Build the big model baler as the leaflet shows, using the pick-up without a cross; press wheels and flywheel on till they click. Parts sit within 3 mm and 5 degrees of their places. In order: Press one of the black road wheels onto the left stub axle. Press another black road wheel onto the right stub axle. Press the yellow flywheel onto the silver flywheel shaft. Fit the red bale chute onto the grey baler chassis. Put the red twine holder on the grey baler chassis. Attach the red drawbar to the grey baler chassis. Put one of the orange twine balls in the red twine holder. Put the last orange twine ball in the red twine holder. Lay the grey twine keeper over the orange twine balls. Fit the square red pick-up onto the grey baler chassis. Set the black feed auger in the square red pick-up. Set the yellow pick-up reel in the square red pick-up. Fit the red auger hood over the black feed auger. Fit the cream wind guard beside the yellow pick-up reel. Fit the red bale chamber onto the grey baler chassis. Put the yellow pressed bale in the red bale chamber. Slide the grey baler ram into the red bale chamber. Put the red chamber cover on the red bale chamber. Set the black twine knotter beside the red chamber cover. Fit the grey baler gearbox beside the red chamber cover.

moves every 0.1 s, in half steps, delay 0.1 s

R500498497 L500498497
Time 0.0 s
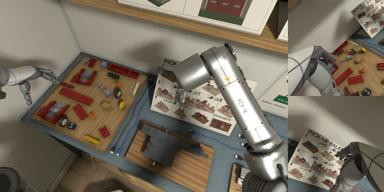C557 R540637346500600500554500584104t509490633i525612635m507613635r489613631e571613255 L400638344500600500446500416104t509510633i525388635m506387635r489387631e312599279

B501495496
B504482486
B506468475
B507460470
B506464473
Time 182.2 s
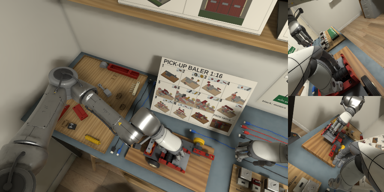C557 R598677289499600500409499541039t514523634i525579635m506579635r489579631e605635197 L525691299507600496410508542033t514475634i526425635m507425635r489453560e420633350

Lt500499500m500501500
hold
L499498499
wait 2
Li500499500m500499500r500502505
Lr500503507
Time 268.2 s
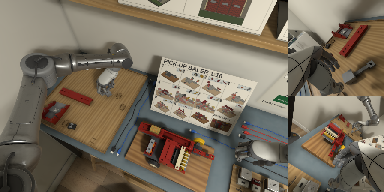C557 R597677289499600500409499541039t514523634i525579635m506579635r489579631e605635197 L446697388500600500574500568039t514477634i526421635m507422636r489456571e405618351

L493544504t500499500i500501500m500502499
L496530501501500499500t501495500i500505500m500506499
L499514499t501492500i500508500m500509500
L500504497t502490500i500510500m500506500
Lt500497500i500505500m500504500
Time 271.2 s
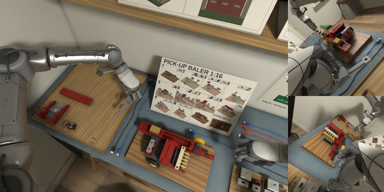C557 R597677289499600500409499541039t514523634i525579635m506579635r489579631e605635197 L484680365499600500415499553023t515469634i526430635m507430635r489454560e390602346

L548480466501430499500t502472490
L547478468503432497500t502472490
L544478468501434496500t502471489i498515495
L544480465501438496500t502471489
L546482461500436497500t502471490e513524510
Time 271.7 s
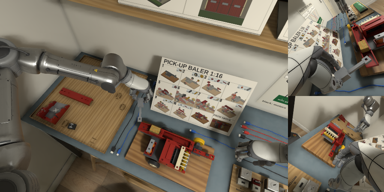C557 R597677289499600500409499541039t514523634i525579635m506579635r489579631e605635197 L495676357498600500400498496023t515469634i526430635m507430635r489454560e389595344

L548484458501432499500t502471490e527546519
L550486454503430497500t502471490e545546523
L551486444503430497500t502472490i498514496e572538525
L551488435503430497500t502472490m499514494e595530525
L550492428503430497500t502472490e613528524
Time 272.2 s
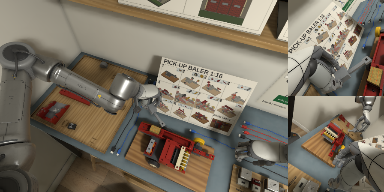C557 R597677289499600500409499541039t514523634i525579635m506579635r489579631e605635197 L508673345499600499421499439023t515469634i526430635m507430635r489454560e402604349

L549496424501438499500t502472490e626518517
L547500423501448499500t501473490i497513495
L543508424501460501500t501473491
L539514428501474501500t501473491i498513496
L529522441501486501500t502471490i498514496
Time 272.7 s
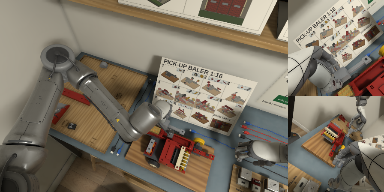C557 R598677289499600500409499541039t514523634i525579635m506579635r489579631e605635197 L519674326500600500453500412023t515469634i525430635m507430635r489454560e432609351

L519528459501494501500t502469488i498515495m499515493
L509528477t502470488
L501522490t502470489m499515494
L497514497t502470489
Lt502469488m499516494e500502500
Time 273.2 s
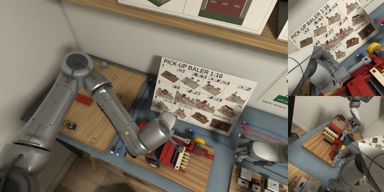C557 R598677289499600500409499541039t514523634i525579635m506579635r489579631e605635197 L522680321499600500455500410023t515469634i525430635m507430635r489454560e440614349

Lt502469488
Lt502470488m499515493
Lt501470489
Lt501471489
Lt501471489m500515494
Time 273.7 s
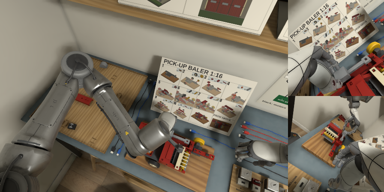C557 R598677289499600500409499541039t514523634i525579635m506579635r489579631e605635197 L522681321499600500455500411023t515469634i525430635m506431635r489454560e440614349

L496498501501498499500t501470489m500514494
Lt501470489i498514495
Lt501471489
Lt501471489
Lt501471489
L497498497t501470489m499515494
L497500497t501470488
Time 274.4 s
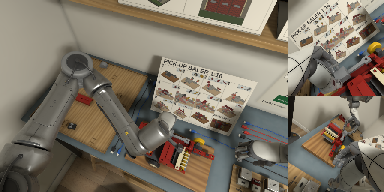C557 R598677289499600500409499541039t514523634i525579635m506579635r489579631e605635197 L522681321500600501456501410023t515469634i525430635m507431635r489454560e440614350

L496502496499500501500t501470488
L496506496t501470488
L496508496t501470488m499515493
L497514497t501469488i499515495m499516493
L496520499t501469488
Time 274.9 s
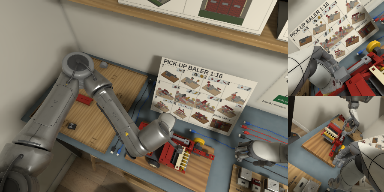C557 R598677289499600500409499541039t514523634i525579635m506579635r489579631e605635197 L522682320499600500456500410023t515469634i525430635m507431635r489454560e440615349

L496522499t501468488i498516495
L496518499500502500500t501468488i497515495
L499514499t501469488
L499508499t500469488
Lt500470488
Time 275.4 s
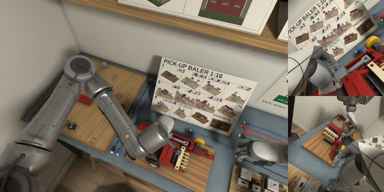C557 R598677289499600500409499541039t514523634i525579635m506579635r489579631e605635197 L522687320499600500456499410023t515469634i525430635m507431635r489454560e440619349

Lt500469488
L497500500t500469488
Lt500469488
Lt500478493i499511497m499511496
Lt500493498i500503499m500503499
L497498500t500501500i500499500m500499500
hold
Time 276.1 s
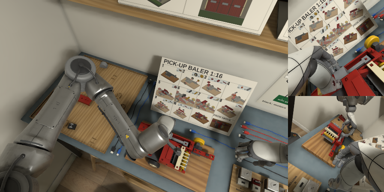C557 R598677289499600500409499541039t514523634i525579635m506579635r489579631e605635197 L522687320499600500456500410025t515471634i526429635m507430635r489454560e440619349

Li500499500m500499500
Lt500500499i500499500m500499500
Lt500502500i500497500m500497500
Lt499505500i500494500m500493500r500501504
Li500495500r500501506
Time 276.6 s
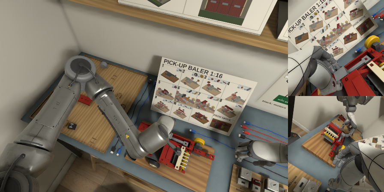C557 R598677289499600500409499541039t514523634i525579635m506579635r489579631e605635197 L522687320499600500455499410032t515474634i526425635m507426635r489454561e440619349

Lt500502500i500498500m500497500r500501507
Lr500501506
L496496499m500501500r500501505
L494484500r500501503e499484501
L490472507t500503500i500497500m500497500
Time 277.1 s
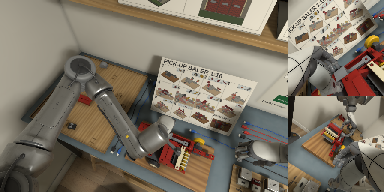C557 R598677289499600500409499541039t514523634i525579635m506579635r489579631e605635197 L521686320499600500455500410036t514476634i526423635m507423635r489456570e440618350

L476462524t499506500i500494500m500494500
L456462543497498500500t499506500i500494500m500493500r500500501
L437470565i500496500m500496500
L423482579e385474506
L416492586497500500500e381476496
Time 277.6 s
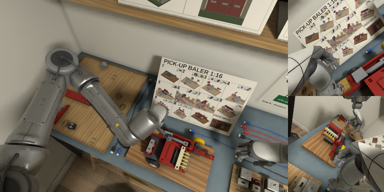C557 R598677289499600500409499541039t514523634i525579635m506579635r489579631e605635197 L510679333499600499456498410049t513482634i526416635m507416635r489456572e421610352

L414500584496498501500e384482491
L413506580e391488484
L410510577499498501500e397488478
L405512571
L400512567499498501500
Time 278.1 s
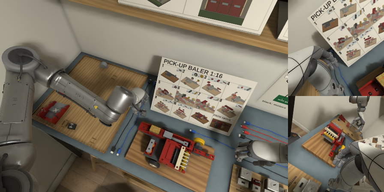C557 R598677289499600500409499541039t514523634i525579635m506579635r489579631e605635197 L488681354498600496457496410050t513482634i526416635m507416635r489456572e391606347

L398512561496498501500
L396512557
L396512557
L396512557499498501500e431476456
L396512554
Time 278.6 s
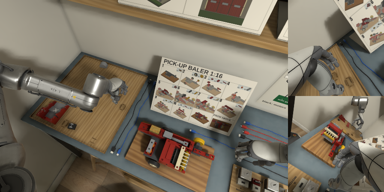C557 R597677289499600500409499541039t514523634i525579635m506579635r489579631e605635197 L461684370497600493458493410050t513482634i526416635m507416635r489456572e368602336

L396512551496498501500
L394516546
L389516539
L387520530499498501500
L387520525
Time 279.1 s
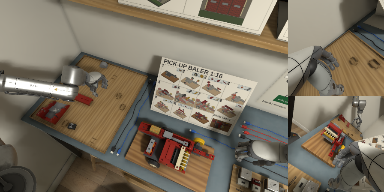C557 R597677289499600500409499541039t514523634i525579635m506579635r489579631e605635197 L433689382496600491459490409050t513482634i526416635m507416635r489456572e354597323

L387524522499498501500
L391524520499498501500
L408526518497500500500
L428524512497500500500
L460514505
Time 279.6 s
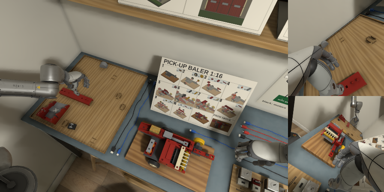C557 R597677289499600500409499541039t514523634i525579635m506579635r489579631e605635197 L408696387496599488459488409050t513482634i526416635m507416635r489456572e348594316

hold
hold
hold
hold
hold
L503498494
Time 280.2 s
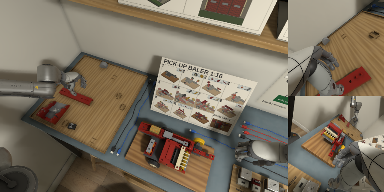C557 R597677289499600500409499541039t514523634i525579635m506579635r489579631e605635197 L406696387496599488460488409050t513482634i526416635m507416635r489456572e348594316

hold
hold
L501496499
hold
L501500496
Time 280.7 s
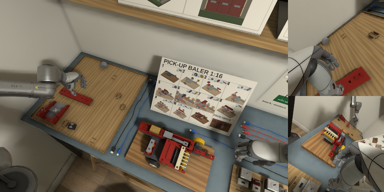C557 R597677289499600500409499541039t514523634i525579635m506579635r489579631e605635197 L407696387496599488460488409050t513482634i526416635m507416635r489456572e348594316

L500516483501500501500
L499534473
L499544470501498501500
L500544475t500498500i500501500m500502500
L500532483t501494501i500505500m500506500
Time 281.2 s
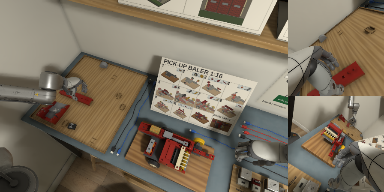C557 R597677289499600500409499541039t514523634i525579635m506579635r489579631e605635197 L407705382495599489461488409049t513482634i526416635m507416635r489456572e348596317

L500516492t501491501i500508500m500509500
L500506497t501496500i500510500m500505500
Li500505500
L500500497t501491498i499502499m500504498r500500499
Lt503472493i498509498m500512496r500500497
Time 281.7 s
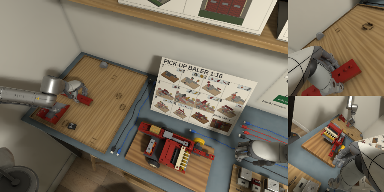C557 R597677289499600500409499541039t514523634i525579635m506579635r489579631e605635197 L407707382495599489461488409037t514477634i526424635m507423635r489456571e348597318

L500500497t505458485i498517495m499519493
Lt505456482i498520494m499521492r500500497
Lt505456481i498522493m499522491r500500497
Lt505457482r500500497
Lt504461484i498520494m499521492r500500497
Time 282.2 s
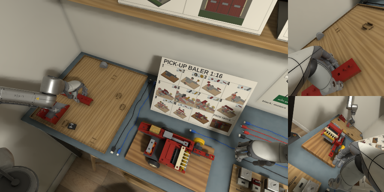C557 R597677289499600500409499541039t514523634i525579635m506579635r489579631e605635198 L407707382495599489461488409034t515474634i526424635m507423635r489456566e348597318

L503488497500504500500t504464486i498518495m499519493r500499497
L507474496500508500500t503468489i498516496m499516495r500499497
L521462490500522500500t502472491i498514497m499515495r500499497
L538460485500540500500t502478494m499512497r500499497
L555460479500556500500t501483496i499507499m500509498
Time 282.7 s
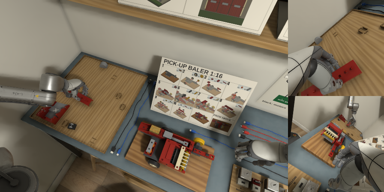C557 R597677289499600500409499541039t514523634i525579635m506579635r489579631e605635197 L411701380493599490447488416025t515469633i525428635m507427634r489455562e348595316

L565462475500566500500t501487497i500505499m500506499r500499499
L571462475501570501500t501491498i500502500m500504499
L571464475501572501500t500493498i500501500m500503499
L570464474499572501500t500495499i499500500m500502499e532496533
L570464471499574501500t500497499r500500502
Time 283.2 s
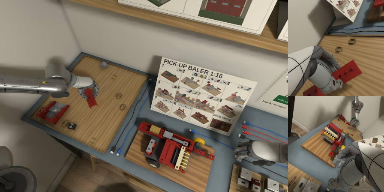C557 R597677289499600500409499541039t514523634i525579635m506579635r489579631e605635198 L428693374488599496408488462024t516468633i525428635m507428635r489454561e352594320

L574464469500574500500i500501500r500501503
L572470465497572500500t499505501i501500500m500499501r500504508
L572472462497570500500r500503508
L547482474499546501500r500501506
L518492487r500499503
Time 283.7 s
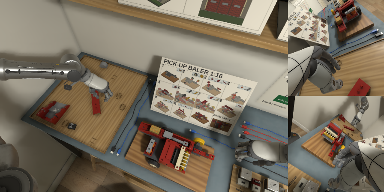C557 R597677289499600500409499541039t514523634i525579635m506579635r489579631e605635197 L445686367488599503403488519026t515470634i526428635m507428635r489457570e361594329

hold
L497498497499500499500
hold
hold
L496496501500496500500t500501500i500499500m500499500
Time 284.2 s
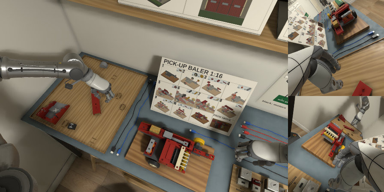C557 R597677289499600500409499541039t514523634i525579635m506579635r489579631e605636197 L445686367489599503403488520027t515471634i526428635m507428635r489456571e361595329

L490494504500492497500t499504500i500496500m500496500
L484500510499486496500t499508500i500492500m500492500
L480508514500480494500t498510500i500490500m500490500
L476516518500474494500t499508500i500492500m500492500
L470520521500472492500
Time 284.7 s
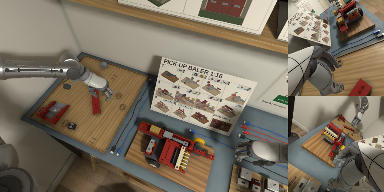C557 R597677289499600500409499541039t514523634i525579635m506579635r489579631e605635197 L441687370492600501401492506047t513481634i526417635m507417635r489456571e358594327

L469522522500470492500
L467526521501470493500
L473526518501474493500
L477526517501476493500
L482524513501482496500
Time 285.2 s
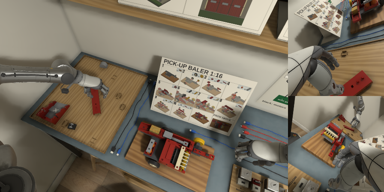C557 R597677289499600500409499541039t514523634i525579635m506579635r489579631e605636197 L434694376499600499402499482050t513482634i526416635m507416635r489456571e355596324

L487520507501488499500
L496510501
L499502499
L499498496501500499500
hold
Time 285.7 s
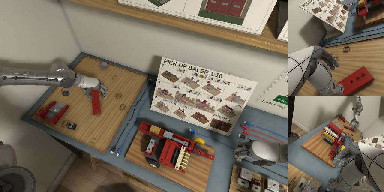C557 R597677289499600500409499541039t514523634i525579635m506579635r489579631e605636197 L432697377500600500403500476050t513482634i526416635m507416635r489456571e355596324

hold
L493506490
L485518484
L480534480
L482544481
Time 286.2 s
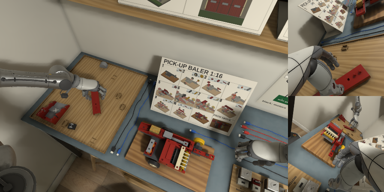C557 R597677289499600500409499541039t514523634i525579635m506579635r489579631e605636197 L430701375500600500403500476050t513482634i526416635m507416635r489456571e354597324

L489540486
L496526493t501497500i500501500m500502500
L499514496t501494500i500505500m500505500
L500506497t501494500i500508500m500508500
Lt501495500i500510500m500505500
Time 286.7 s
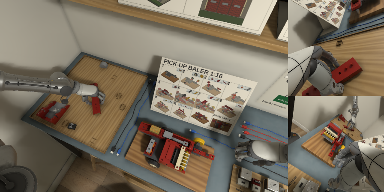C557 R597677289499600500409499541039t514523634i525579635m506579635r489579631e605636197 L428708374500600500403500476041t514477634i526421635m507421635r489456571e355599325

L500500497t501496500i500504500m500505500
Lt500494499i499502500m500503499
Lt502476494i498509498m499511497r500500498
L500500497t504461486i498518495m499518493r500500497
Lt505457482i498521493m499520491r500500497
Lt505457482i498523493m499522491r500500497
Lt505458483r500500497
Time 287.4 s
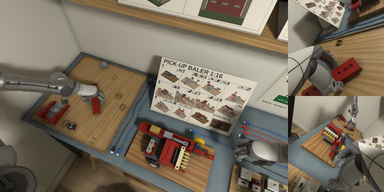C557 R597677289499600500409499541039t514523634i525579635m506579635r489579631e605636197 L428708374500600500403500476033t515474634i526424635m507424635r489456567e355599325

L500496497t504461485i497521494m499520493r500500497
L501486496501502501500t503465487i497518495m499518494r500499497
L506472497501506501500t503469490i498516496m499516495r500499497
L520460492500518500500t502474492i499514497m499514496r500499497
L537452486500530500500t501477493i499512497m499512496r500499497
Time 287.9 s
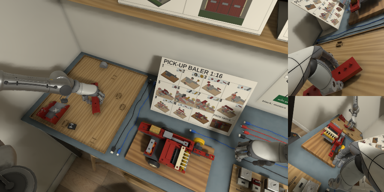C557 R597677289499600500409499541039t514523634i525579635m506579635r489579631e605636197 L430704373500600500402500482034t514474634i526424635m507424636r489455562e355598324

L551450481500542500500t501479494i498511497m499511496
L560450478500552500500t501481495r500499499e531502529
L565452475499556499500t501477494i498512497m500513496r500499499e541504536
L567454474499558499500t502471491i499514496m500515494
L565458469499558501500t503467489i499516496m500516494
